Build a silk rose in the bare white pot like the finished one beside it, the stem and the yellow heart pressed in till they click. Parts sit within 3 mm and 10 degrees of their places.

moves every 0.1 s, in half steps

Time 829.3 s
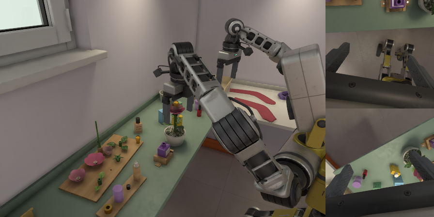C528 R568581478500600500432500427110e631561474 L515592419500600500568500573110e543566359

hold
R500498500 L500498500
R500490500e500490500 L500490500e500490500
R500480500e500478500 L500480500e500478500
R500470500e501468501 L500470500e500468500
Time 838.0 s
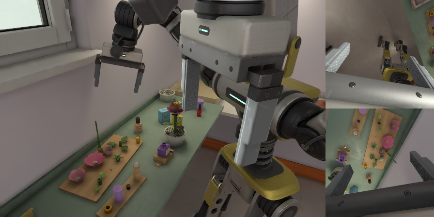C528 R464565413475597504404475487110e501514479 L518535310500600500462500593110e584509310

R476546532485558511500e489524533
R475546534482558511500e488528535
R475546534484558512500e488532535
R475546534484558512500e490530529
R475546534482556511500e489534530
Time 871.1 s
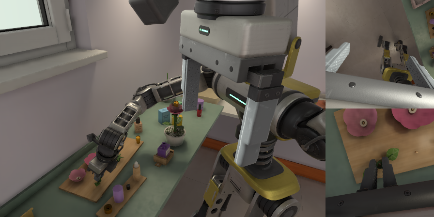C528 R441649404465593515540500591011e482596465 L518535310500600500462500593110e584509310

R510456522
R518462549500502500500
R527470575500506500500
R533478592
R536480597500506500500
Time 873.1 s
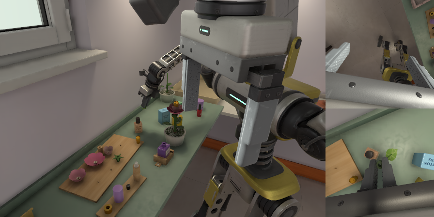C528 R477624504469593522557500582010e546549532 L518535310500600500462500592110e584509310

R534478600500506500500e593462487
R536478600500506500500
R536480600500506500500
R536480600501506499500
R535478599501504499500
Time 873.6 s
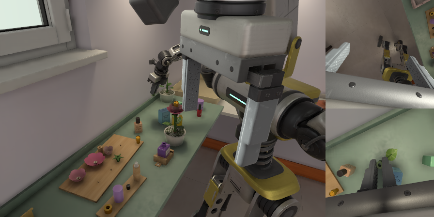C528 R487618531471593523561500579010e568541527 L518535310500600500462500593110e584509310

R535478599500504500500
R538478599501506501500
R538478599503506500500e532510491
R535480599501506499500
R535480599500504500500
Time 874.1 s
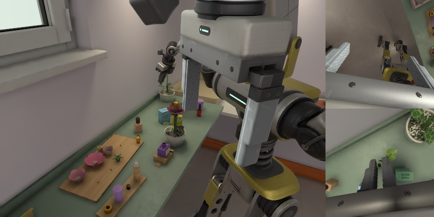C528 R496612558472593525565500576010e578542524 L518535310500600500462500593110e584509310

R536480600500504500500
R536478600500506500500
R535478596501506499500
R533480592503504500500
R531482585501504501500e485524514
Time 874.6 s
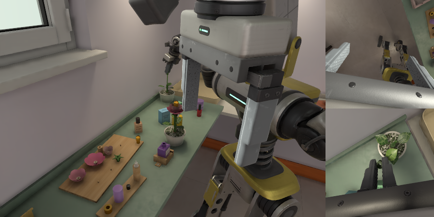C528 R506606585472593526569500573010e577546525 L518535310500600500462500593110e584509310

R523486564500504500500e484520512
R514490542
R507494519
R503498505
hold
hold
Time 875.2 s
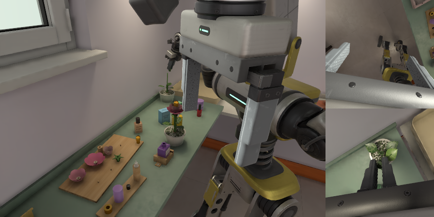C528 R508605592473593526570500572010e575549527 L518535310500600500462500593110e584509310

R489504512
R478506521500502500500
R480514517
R491516510
R497516506
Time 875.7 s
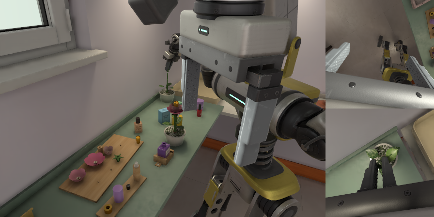C528 R505607596473593526570500571010e570551529 L518535310500600500462500593110e584509310

R499516501
R499522499
R499528499
R500540500
R499546501
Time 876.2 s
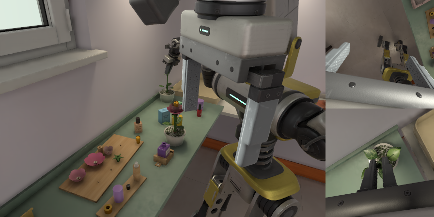C528 R505614596473593526570500571011e569553530 L518535310500600500462500593110e584509310

R501546501
R500546500500500500507
R500546500
R500540500e500524503
R500528500e501520501
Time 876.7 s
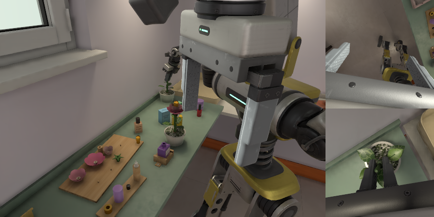C528 R505626596473593526570500571012e568558531 L518535310500600500462500593110e584509310

R500520500e500510500
R500510500500500500507e497500500
hold
hold
hold
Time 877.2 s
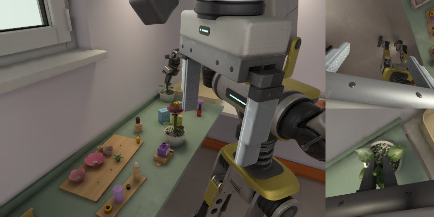C528 R505629596473593526570500571013e568559531 L518535310500600500462500592110e584509310

R501500501500500500511
hold
R500496500
R500478500
R500456500
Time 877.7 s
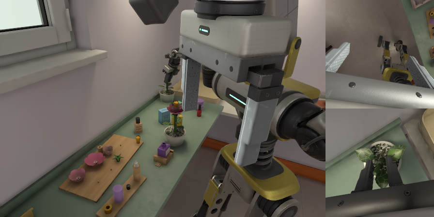C528 R505627596473593526570500571024e568559531 L518535310500600500462500593110e584509310

R500434500
R498422496
R496432486e512474492
R492452474
R482482446500502500500
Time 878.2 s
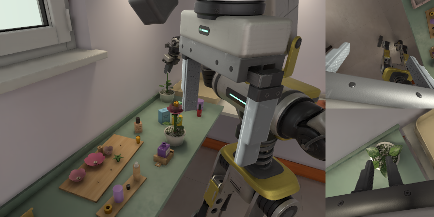C528 R504610593473593526570500571024e571551529 L518535310500600500462500593110e584509310

R472508418
R468518401500502500500
R468522398499504499500e511474488
R468522398499504499500e502478491
R466522397497504500500e491478495
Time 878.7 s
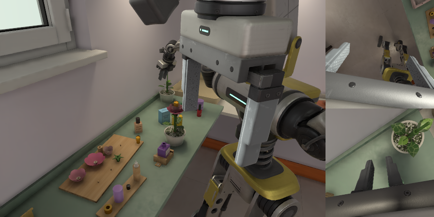C528 R496614568475593527572499569024e574543526 L518535310500600500462500592110e584509310

R468522396497504500500e483480498
R466524394500504500500e476486503
R465524396500504500500
R466522397497504500500
R468522398497504500500
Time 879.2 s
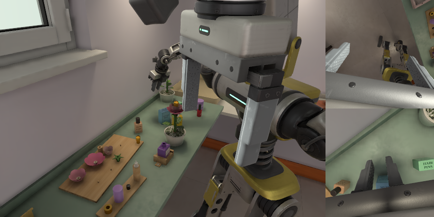C528 R487620539476593528575500567024e566540527 L518535310500600500462500593110e584509310

R466522397499504499500
R466524397499506499500
R466524397e426538520
R466522397499504501500
R466520397499504501500
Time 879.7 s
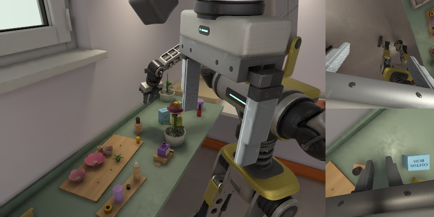C528 R478626510477593528577500564024e547547531 L518535310500600500462500593110e584509310

R469522397499504499500
R468524396499504499500
R466524397500504500500
R466522397500504500500
R466522397499504499500
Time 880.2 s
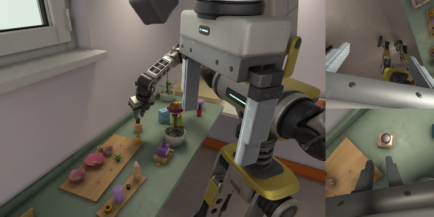C528 R470632482478593529579500561024e519567527 L518535310500600500462500593110e584509310

R466522397499504499500
R468522396500504500500
R468522396500504500500e418562418
R468522396
R466522397497502500500
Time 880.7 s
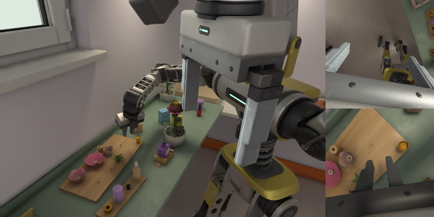C528 R461638454480594529582499558024e495586506 L518535310500600500462500593110e584509310

R469522400497504500500
R471520409
R478516432500502500500
R486510455e479500457
R493504478
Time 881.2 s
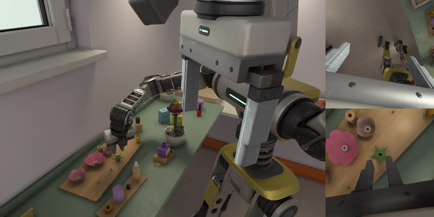C528 R454643433481594529583499555024e486592486 L518535309500600500462500592110e584509310

R498500493499500501500
hold
hold
R493512510500500500529
R490524518
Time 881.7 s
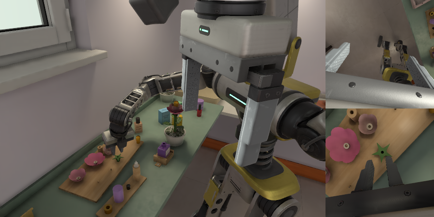C528 R453643433481594529583500555032e485592486 L518535310500600500462500593110e584509310

R490532520
R490534518
R493534510
R499532504
R500526500
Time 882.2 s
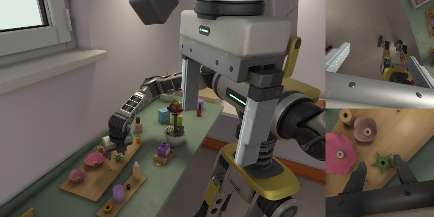C528 R451652436481594529583500555053e487595488 L518535310500600500462500593110e584509310

R500520500
R500510500
hold
hold
R500500500500500500497
